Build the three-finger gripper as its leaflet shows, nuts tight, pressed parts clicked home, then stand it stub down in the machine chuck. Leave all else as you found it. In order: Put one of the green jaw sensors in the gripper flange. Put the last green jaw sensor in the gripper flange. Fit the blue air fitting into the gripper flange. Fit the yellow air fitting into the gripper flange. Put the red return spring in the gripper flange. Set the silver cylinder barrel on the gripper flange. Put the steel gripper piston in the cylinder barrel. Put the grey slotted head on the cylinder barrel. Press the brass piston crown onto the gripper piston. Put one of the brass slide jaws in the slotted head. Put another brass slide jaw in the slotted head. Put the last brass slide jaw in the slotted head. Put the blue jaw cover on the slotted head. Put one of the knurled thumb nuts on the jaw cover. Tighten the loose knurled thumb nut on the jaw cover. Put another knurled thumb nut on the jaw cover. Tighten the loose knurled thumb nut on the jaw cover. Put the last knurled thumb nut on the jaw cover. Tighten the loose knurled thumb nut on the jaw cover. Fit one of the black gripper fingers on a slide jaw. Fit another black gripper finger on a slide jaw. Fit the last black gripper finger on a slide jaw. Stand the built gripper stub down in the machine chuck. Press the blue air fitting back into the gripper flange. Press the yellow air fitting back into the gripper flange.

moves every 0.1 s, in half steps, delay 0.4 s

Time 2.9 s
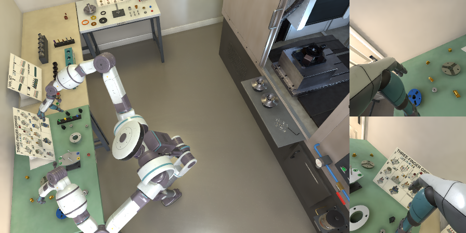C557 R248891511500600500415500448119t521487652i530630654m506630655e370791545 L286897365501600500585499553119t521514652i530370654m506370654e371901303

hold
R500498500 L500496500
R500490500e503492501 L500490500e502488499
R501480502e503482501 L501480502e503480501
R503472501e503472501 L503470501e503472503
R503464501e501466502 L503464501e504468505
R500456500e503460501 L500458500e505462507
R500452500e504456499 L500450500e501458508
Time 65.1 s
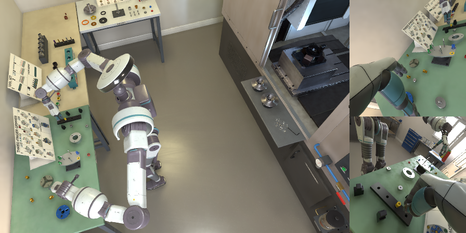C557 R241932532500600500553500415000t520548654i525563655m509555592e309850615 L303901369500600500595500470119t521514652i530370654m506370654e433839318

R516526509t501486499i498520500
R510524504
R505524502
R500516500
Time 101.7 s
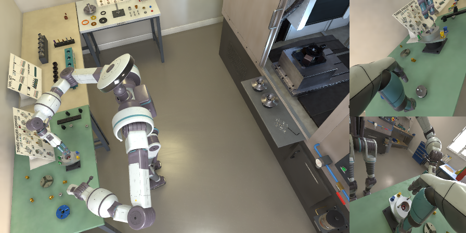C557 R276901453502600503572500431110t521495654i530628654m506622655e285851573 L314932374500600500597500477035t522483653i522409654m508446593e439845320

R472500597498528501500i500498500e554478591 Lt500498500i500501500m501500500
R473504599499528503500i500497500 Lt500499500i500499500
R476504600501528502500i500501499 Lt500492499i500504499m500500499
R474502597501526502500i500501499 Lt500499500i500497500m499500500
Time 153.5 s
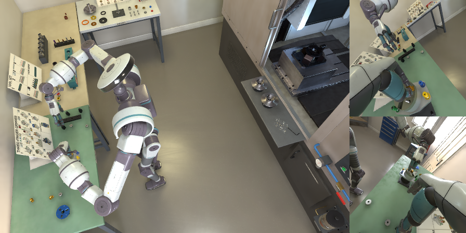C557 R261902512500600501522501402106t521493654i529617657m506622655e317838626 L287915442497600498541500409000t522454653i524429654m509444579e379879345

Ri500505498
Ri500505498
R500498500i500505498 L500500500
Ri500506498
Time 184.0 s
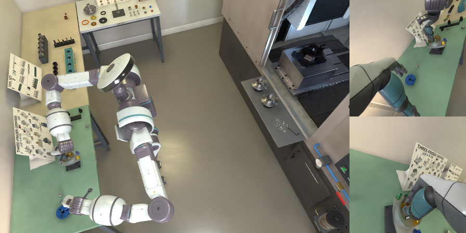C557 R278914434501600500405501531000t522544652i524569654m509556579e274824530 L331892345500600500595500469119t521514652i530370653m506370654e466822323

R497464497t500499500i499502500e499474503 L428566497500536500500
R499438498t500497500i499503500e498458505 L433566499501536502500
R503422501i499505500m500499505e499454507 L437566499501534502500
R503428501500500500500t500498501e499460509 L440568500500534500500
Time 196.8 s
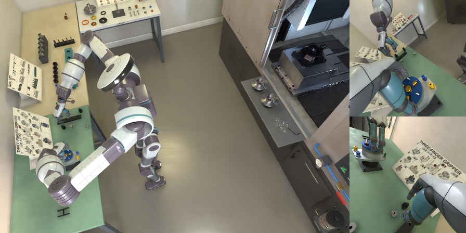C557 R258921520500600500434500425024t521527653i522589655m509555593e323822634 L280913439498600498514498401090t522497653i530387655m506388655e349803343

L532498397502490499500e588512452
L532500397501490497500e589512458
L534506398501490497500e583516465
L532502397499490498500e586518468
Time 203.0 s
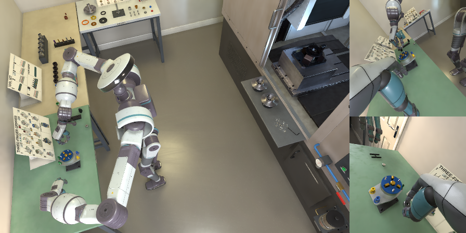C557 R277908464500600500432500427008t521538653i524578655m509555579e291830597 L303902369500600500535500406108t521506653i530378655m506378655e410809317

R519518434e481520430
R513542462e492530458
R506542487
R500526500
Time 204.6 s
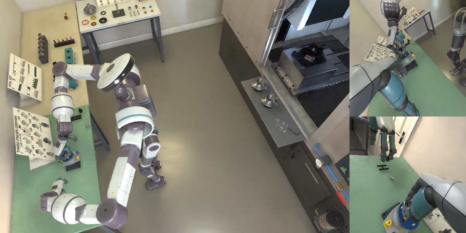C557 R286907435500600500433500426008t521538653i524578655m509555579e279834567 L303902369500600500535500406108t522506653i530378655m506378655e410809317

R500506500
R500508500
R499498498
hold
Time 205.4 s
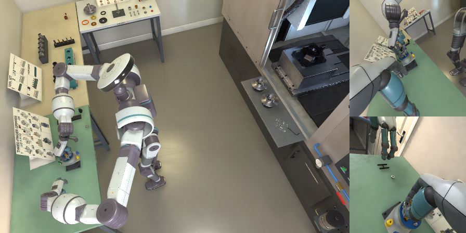C557 R286909435501600500433500426008t521538653i524578655m509555579e279836567 L303902369500600500535500406108t522506653i530378655m506378655e410809317

Rt501505499i500496499
Rt500501500i500499500
Rt500499500i500501500
hold
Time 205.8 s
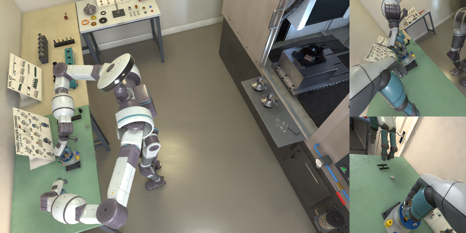C557 R286909435501600500433500426009t521538653i524578655m509555579e279835567 L303902369500600500535500406108t522506653i530378655m506378655e410809317

Rt500499500i500501500
Rt500499500i500501500
Rt500496500i499504500
Rm500500501
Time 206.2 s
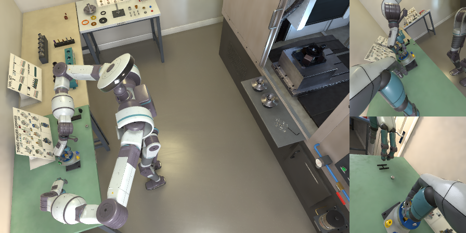C557 R286909435501600500433500426010t521537654i523579655m509555579e279835567 L303902369500600500535500406108t521506653i530378655m506378655e410809317

Rm500499504
Rm500500507
Rm500500507
Rm500500506
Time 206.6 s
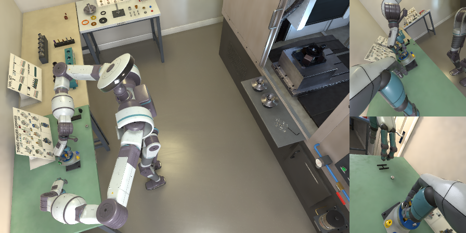C557 R286909435500600500433500426013t521535653i523581655m509555579e279835567 L303902369500600500535500406108t521506653i530378655m506378655e410809317

Rm500501505
R500504500m500500503
R499506498m500500503
R499506498
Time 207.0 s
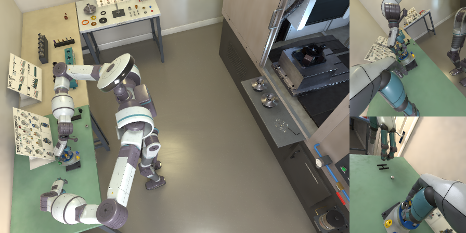C557 R286909435500600500433500426017t521532653i523584655m509555585e279835567 L303902369500600500535500406108t522506653i530378655m506378655e410809317

R500504500m499500502
Rm499500502
hold
Rm500500501
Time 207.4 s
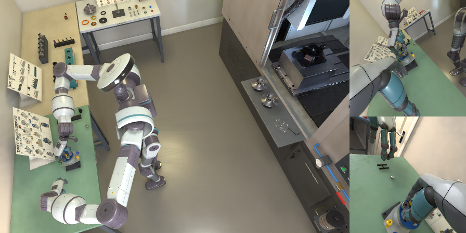C557 R286909435501600500433500426017t521532653i523584655m509555590e279836567 L303902369500600500535500406108t522506653i530378655m506378655e410809317

hold
Rt501504500i501496500
Rt501506500i501493500
hold
Rt500500499i500493500
Rt500499500i501494500
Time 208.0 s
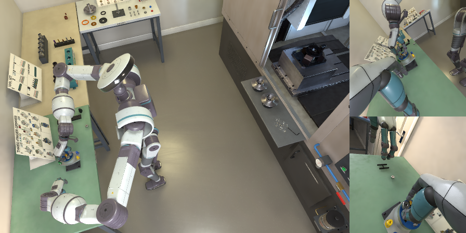C557 R286910435500600500433500426017t521532653i523584655m508554592e279836567 L303902369500600500535500406108t522506653i530378655m506378655e410809317

Rt500505499i500496499
Rt501510498i501494497m500500496
Ri501494497
Rt501510498i501493498m500500496
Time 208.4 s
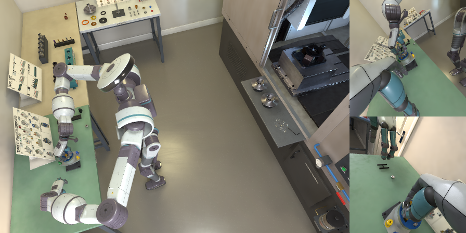C557 R286910435501600500433500426010t521535654i523578656m508554593e279836567 L303902369500600500535500406108t522506653i530378655m506378655e410809317

Ri501492498m500500496
Rm500500496
Rm500500496
Rm500500496
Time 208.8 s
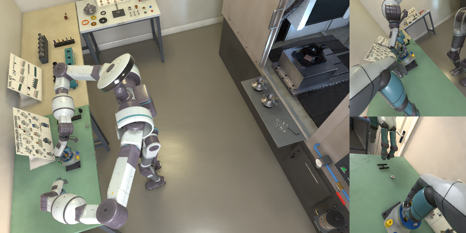C557 R286910435501600500433500426009t521536653i524576655m508555590e279836567 L303902369500600500535500406108t522506653i530378655m506378655e410809317

hold
Rm500500496
hold
Rm500501497
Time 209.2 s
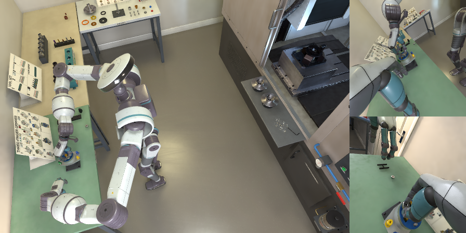C557 R286910435501600500433500426009t521537653i524576655m508555585e279836567 L303902369500600500535500406108t522506653i530378655m506378655e410809317

hold
hold
hold
hold
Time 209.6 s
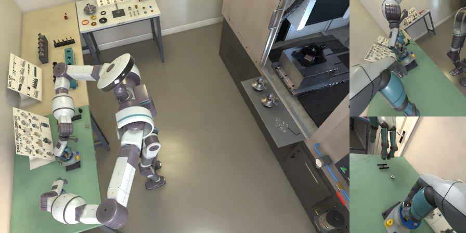C557 R286910435501600500433500426009t521537653i524576655m509555581e279836567 L303902369500600500535500406108t522506653i530378655m506378655e410809317

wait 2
Rt501505499i501495499m500500501
Rt500497500i500503500m500500503
Rt498495500i501505500
Rt493497500i506503500m500500503
Rt487502500i512498500m500500503
Rt484508500i515493500
Rt488510500i511491500m500500502
Rt496509500i504492500m500500502
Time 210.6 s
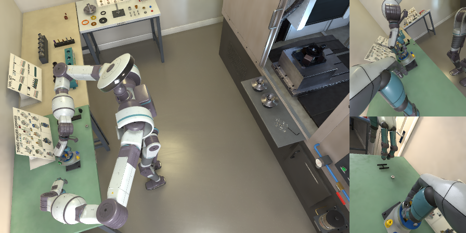C557 R286910435500600500433500426012t521535653i524578655m509556581e279836567 L303902369500600500535500406108t522506653i530378655m506378655e410809317

Rt504509500i498491499
Rt508509499i495491497
Rt508505500i495493498m500500501
Rt507503500
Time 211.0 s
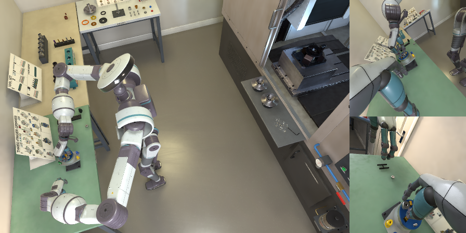C557 R286910435500600500433500426006t504539654i540574655m509556584e279836567 L303902369500600500535500406108t522506653i530378655m506378655e410809317

Rt508502500i495495498m500500501
Rt509502499i494495497
Rt510502499i493496497
Rt511503498i493495497
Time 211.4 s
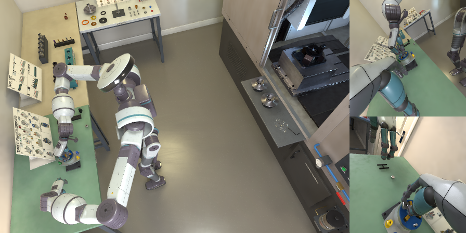C557 R286910434500600500433500426000t507545653i539570655m509556586e279836567 L303902369500600500535500406108t522506653i530378655m506378655e410809317

Rt511504498i493494497
Rt511506498i494494498
Rt509507498i495493498m500500501
Rt504499500i497501500
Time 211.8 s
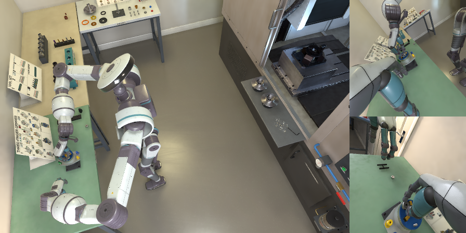C557 R286910435501600500433500426003t510541654i534573655m509556587e279836567 L303902369500600500535500406108t522506653i530378655m506378655e410809317

Rt502496500i499504500
Rt501495500i500505500
Rt497497500i504503500
Rt490501500i510499500
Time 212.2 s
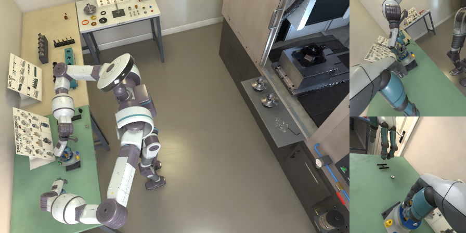C557 R285910435500600500433500426009t518537653i526576655m509556587e280836567 L303902369500600500535500406108t522506653i530378655m506378655e410809317

Rt485506500i515494500
Rt485510500i513492500
Rt492510500i507492500
Rt501509500i500492499
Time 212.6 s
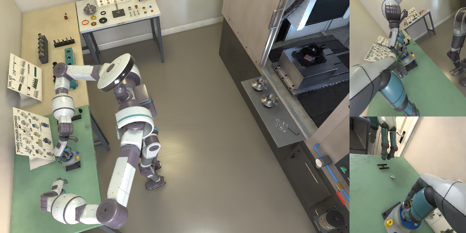C557 R286910435500600500433500426016t520532654i525580655m509556588e279836567 L303902369500600500535500406108t522506653i530378655m506378655e410809317

Rt507509499i495491498
Rt508508499i494491498
Rt507503499i495494498
Rt507502500i495495498
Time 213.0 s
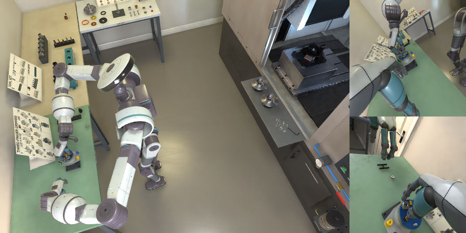C557 R286910435501600500433500426006t504538654i540574655m509556588e279836567 L303902369500600500535500406108t522506653i530378655m506378655e410809317

Rt509502499i495496497
Rt509503499i494496497
Rt511503499i494496498
Rt511504499i493495498
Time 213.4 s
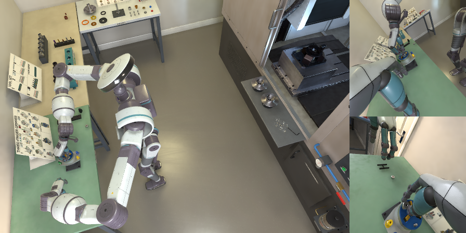C557 R286910434501600500433500426000t507545653i538570656m509556588e279836567 L303902369500600500535500406108t522506653i530378655m506378655e410809317

Rt511505499i494494498
Rt510507498i495493498
hold
Rt503497499i498503499
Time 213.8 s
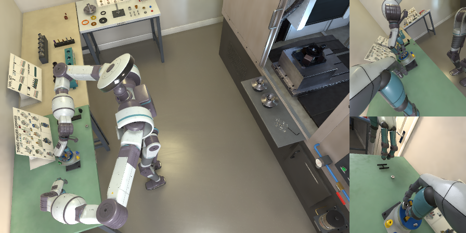C557 R286910435501600500433500426005t511540653i532574655m509556588e279836567 L303902369500600500535500406108t521506653i530378655m506378655e410809317

Rt501495500i499505500
Rt499496500i501505500
Rt493499500i507502500
Rt487504500i513496500
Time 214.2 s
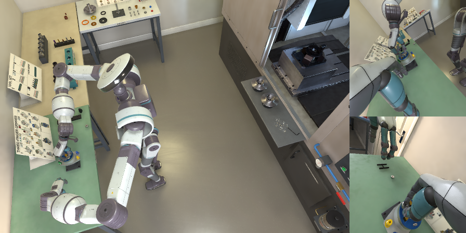C557 R285910435500600500433500426009t519537654i525576655m509556588e280836567 L303902369500600500535500406108t522506653i530378655m506378655e410809317

Rt485508500i515492500
Rt489509500i510491500
Rt497509500i502492499
Rt505509499i497491498
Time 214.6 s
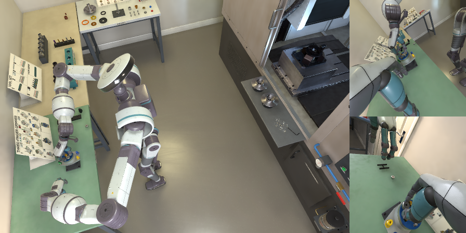C557 R286910435500600500433500426015t518533654i526580655m509556588e279836567 L303902369500600500535500406108t522506653i530378655m506378655e410809317

Rt508509499i494491498
Rt507504500i495494499
Rt507503500i495495498
Rt508502500i495495498
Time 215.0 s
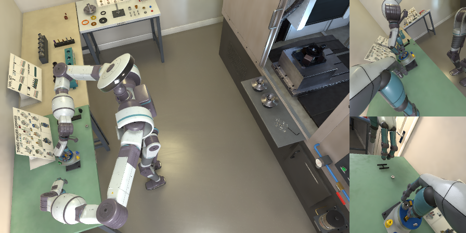C557 R286910435501600500433500426002t503541654i541571655m509556588e279836567 L303902369500600500535500406108t522506653i530378655m506378655e410809317

Rt509502499i495496497
Rt510503498i494496497
Rt511504498i493495497
Rt511504499i493494498
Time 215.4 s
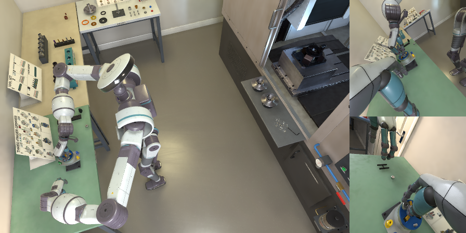C557 R286910434500600500433500426000t507544654i537570656m509556588e279836567 L303902369500600500535500406108t522506653i530378655m506378655e410809317

Rt510506499i494494498
Rt509507498
Rt505498500i498501500
Rt503495500i500504500
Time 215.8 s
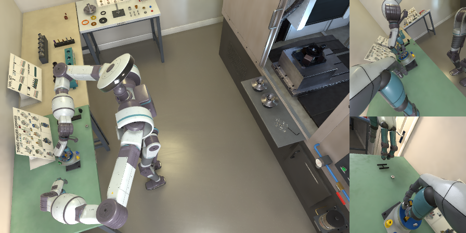C557 R285910435500600500433500426005t513540653i531574655m509556588e279836567 L303902369500600500535500406108t522506653i530378655m506378655e410809317

Rt501495500i500505500
Rt496498500i505503500
Rt489502500i511499500
Rt484507500i515493500
